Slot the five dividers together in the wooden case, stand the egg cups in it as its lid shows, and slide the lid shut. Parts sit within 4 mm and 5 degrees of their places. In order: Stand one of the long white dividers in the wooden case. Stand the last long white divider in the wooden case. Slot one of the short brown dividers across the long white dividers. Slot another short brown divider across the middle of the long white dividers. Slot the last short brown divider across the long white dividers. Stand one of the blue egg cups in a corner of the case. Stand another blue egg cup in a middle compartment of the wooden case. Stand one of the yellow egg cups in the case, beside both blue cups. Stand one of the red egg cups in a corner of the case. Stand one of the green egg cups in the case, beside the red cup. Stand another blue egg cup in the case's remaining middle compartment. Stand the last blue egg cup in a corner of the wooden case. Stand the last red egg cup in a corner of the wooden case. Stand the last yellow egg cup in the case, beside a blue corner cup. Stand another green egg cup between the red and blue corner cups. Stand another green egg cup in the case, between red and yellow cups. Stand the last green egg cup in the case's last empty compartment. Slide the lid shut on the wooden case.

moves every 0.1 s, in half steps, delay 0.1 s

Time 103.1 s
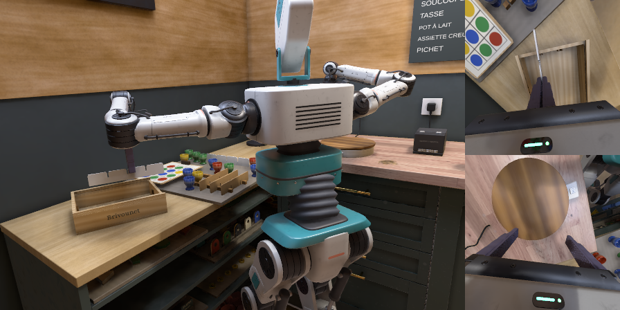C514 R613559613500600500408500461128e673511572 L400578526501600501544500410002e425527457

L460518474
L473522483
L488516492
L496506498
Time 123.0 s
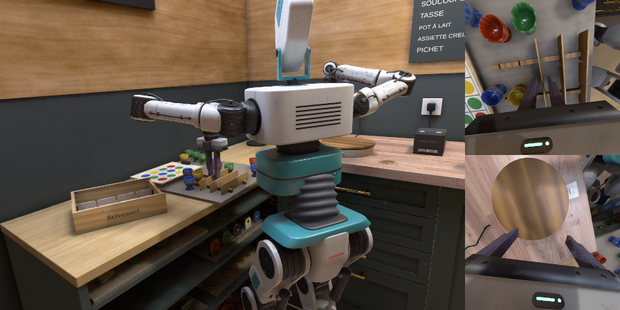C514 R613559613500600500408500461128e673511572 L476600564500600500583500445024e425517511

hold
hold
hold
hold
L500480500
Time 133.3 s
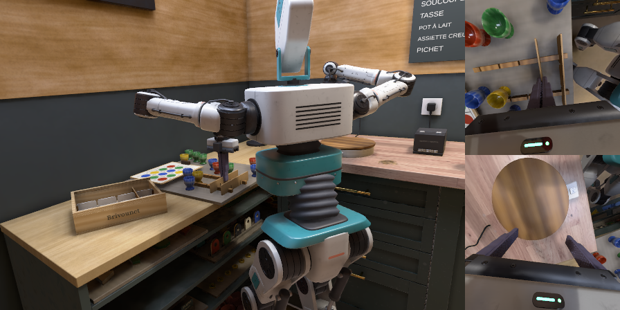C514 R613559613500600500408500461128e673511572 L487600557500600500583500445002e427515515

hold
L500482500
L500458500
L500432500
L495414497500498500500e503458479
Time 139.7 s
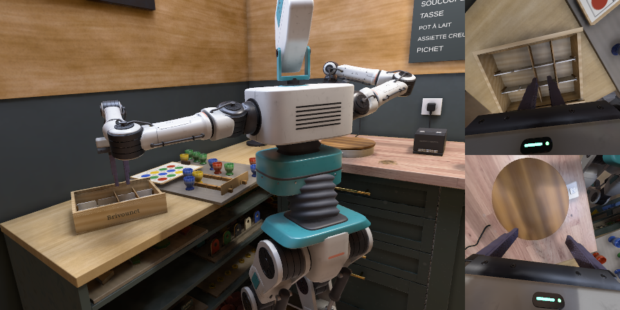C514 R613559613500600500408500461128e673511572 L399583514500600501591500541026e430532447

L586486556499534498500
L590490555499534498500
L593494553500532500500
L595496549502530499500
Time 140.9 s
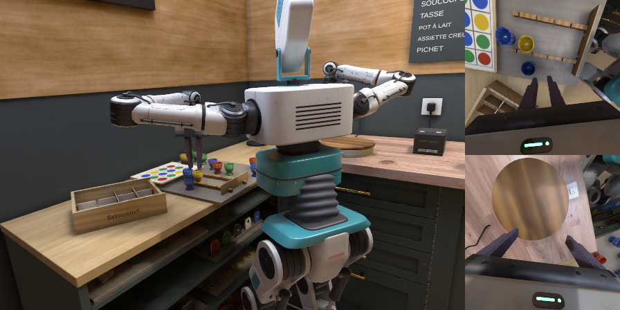C514 R613559613500600500408500461128e673511572 L463581542499600500596501472026e421515478

L604510523500526497500
L602512522502528499500
L598514520502528499500e529470604
L582518518500522497500e533478590
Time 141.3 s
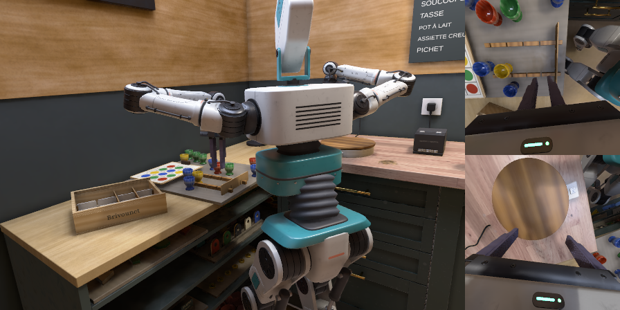C514 R613559613500600500408500461128e673511573 L485583547498600500588501452026e424508501

L564524514500512497500
L543530511
L525532508
L511522504
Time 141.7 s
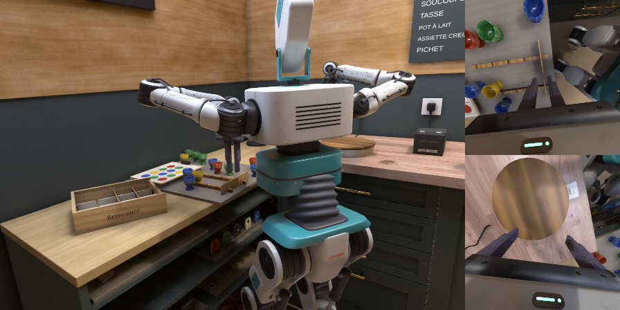C514 R613559613500600500408500461128e673511573 L498589549499600500584500445026e431505519

L503510500
L500502500
hold
hold
L499512498500502500500
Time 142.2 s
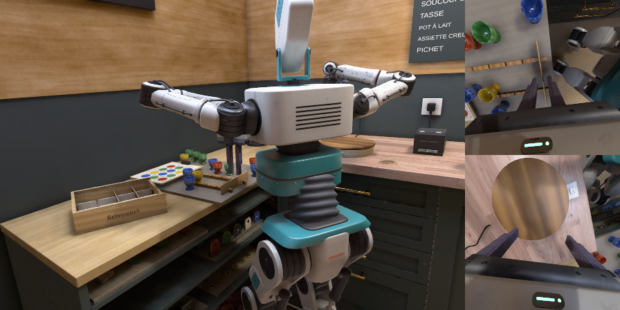C514 R613559613500600500408500461128e673511572 L499591550500600500584500445026e432507521

L499524498
L499528498
L500528500
L500526500
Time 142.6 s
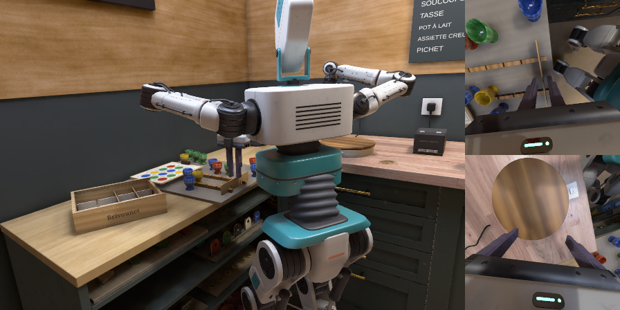C514 R613559613500600500408500461128e673511572 L499595549500600500583500445026e431509521

L500522500
L500514500
hold
hold
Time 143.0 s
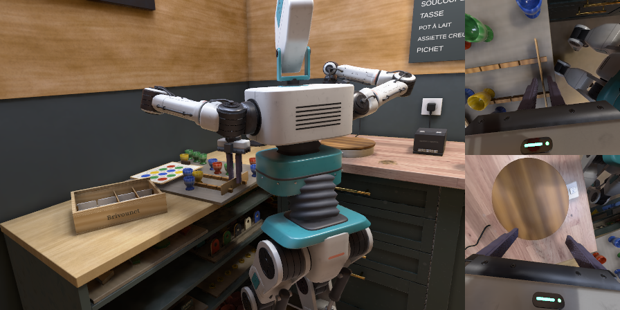C514 R613559613500600500408500461128e673511572 L498600549500600500583500445026e431512523

L500500500500500500474
hold
hold
hold
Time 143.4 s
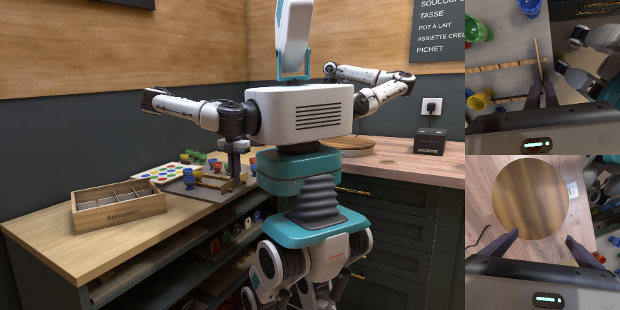C514 R613559613500600500408500461128e673511572 L498600549500600500583500445003e431512523

hold
hold
L500478500
L500452500e498470486
L499426498e501456479
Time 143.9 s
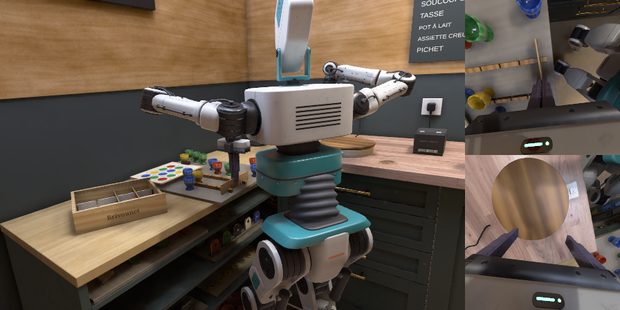C514 R613559613500600500408500461128e673511572 L499598549500600500583500445002e431511522

L490410498500498500500e495454463
L457422489500492500500
L421446480500484500500
L400468476500478500500
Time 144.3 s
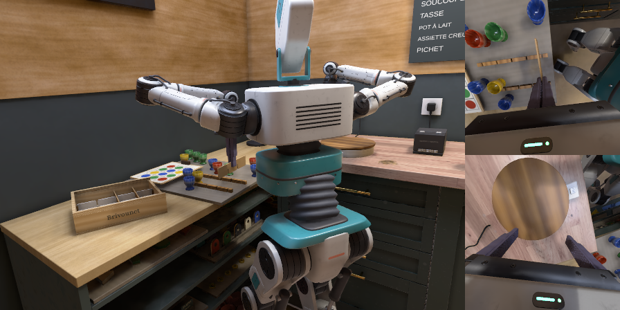C514 R613559613500600500408500461128e673511572 L494581548500600501585501447002e429503512

L394484476498476501500
L393492474497476503500
L392494473498478501500
L390494471500476503500
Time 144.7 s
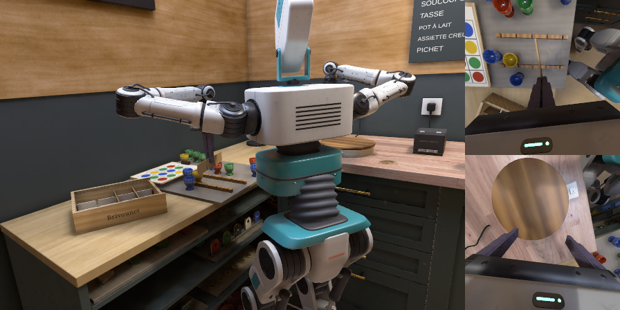C514 R613559613500600500408500461128e673511572 L472576543501600501593499462002e422511486

L392496470500476503500
L394496469500476503500
L394498466497476503500
L393498464497474503500
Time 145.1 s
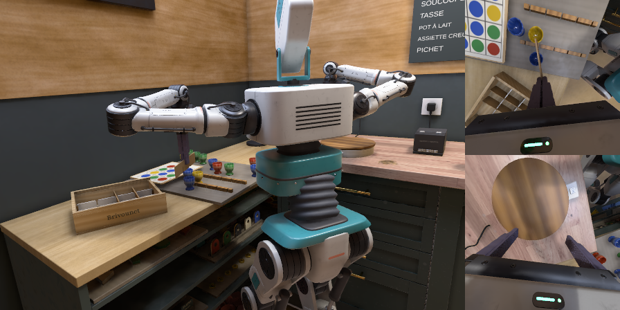C514 R613559613500600500408500461128e673511572 L448574537501600501598499479002e423521466

L394500463500474503500
L396502459500474503500
L396502456498472501500
L398504455497472503500
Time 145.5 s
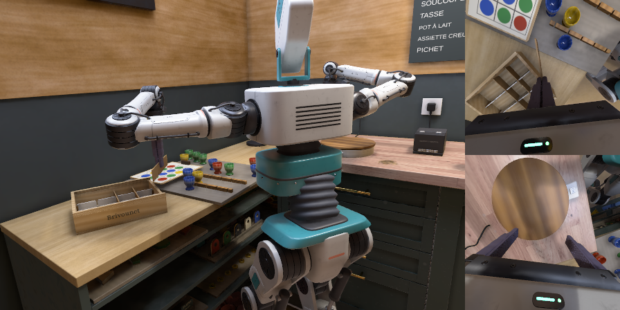C514 R613559613500600500408500461128e673511572 L425574528501600501600499499002e426527455

Re500498500 L398506452498472504500e509518482
L400508448500470503500
L401508447500470503500
L404510444497468503500
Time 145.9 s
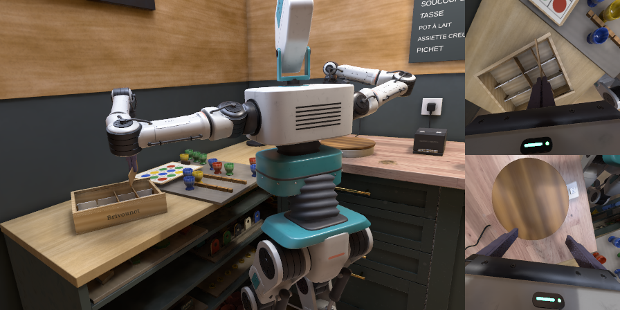C514 R613559613500600500408500461128e673511572 L403575518501600501598499521002e428531450

L410514445497468503500
L422514450497472503500
L436516460500476503500
L453522471500486503500
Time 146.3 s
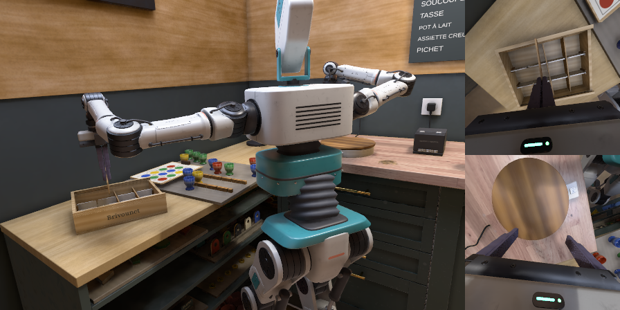C514 R613559613500600500408500461128e673511572 L385577506501600501591499542002e429531449

L469526481
L484518490
L495508497
hold
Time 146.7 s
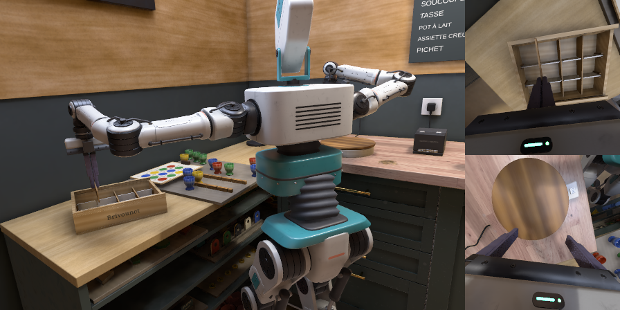C514 R613559613500600500408500461128e673511572 L377582502500600501588499548002e429530449

hold
hold
L500510500
L500522500
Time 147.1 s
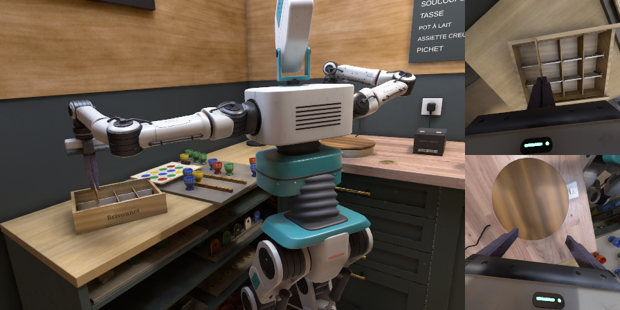C514 R613559613500600500408500461128e673511572 L377582502500600501588500548002e429530449

L499532498e503510497
L500534500
L498534501
L500536500
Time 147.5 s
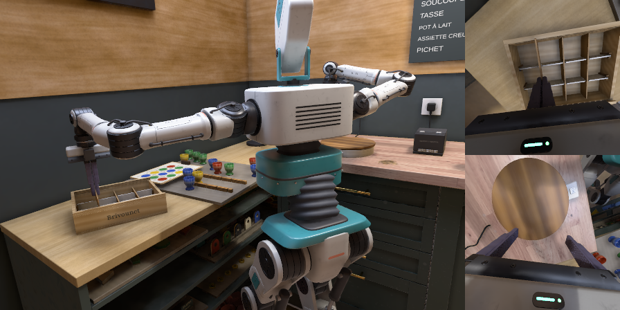C514 R613559613500600500408500461128e673511572 L377589501500600500588500548002e429532449

L500536500
L500536500
L500540500
L500540500
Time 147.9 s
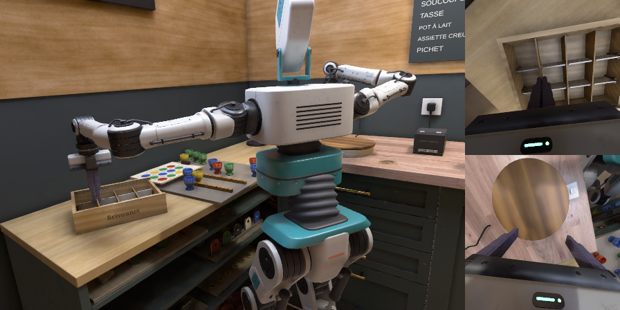C514 R613559613500600500408500461128e673511572 L377596502500600500588500548002e430532448

L500538497
L500544497
L499544498
hold
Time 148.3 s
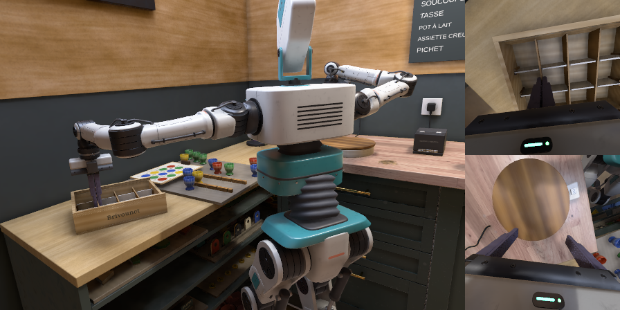C514 R614559613500600500408500461128e673511572 L377601501499600501588500548002e430532448

L500512500500500500500
hold
L500512500500500500512
L500508500
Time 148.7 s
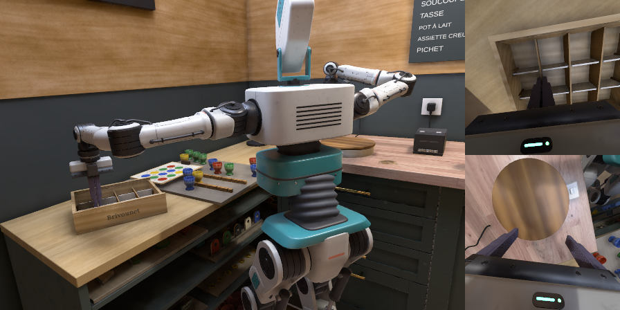C514 R613559613500600500408500461128e673511572 L377602501500600500588500548002e430532448

L500502500
hold
hold
L500498500
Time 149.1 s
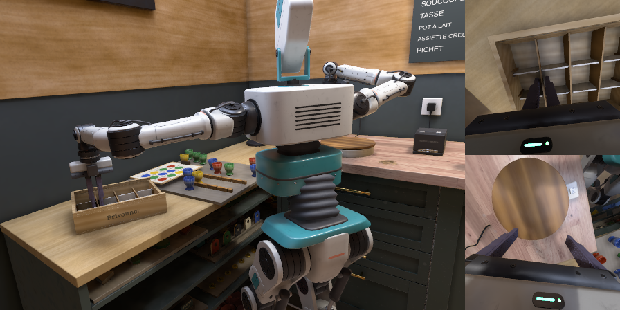C514 R613559613500600500408500461128e673511572 L377602501500600500588500548014e430532448

hold
hold
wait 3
L500482500
L500460500500500500540
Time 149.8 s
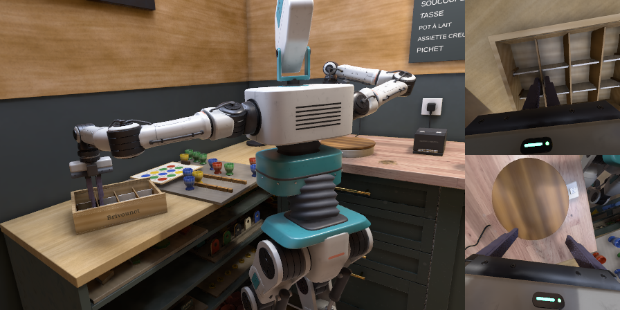C514 R613559613500600500408500461128e673511572 L377602501500600500588500548014e430532448

L504436505500500500540
L515422511500498500540e500502503
L541436528500490500540e500508503
L565458544500482500524
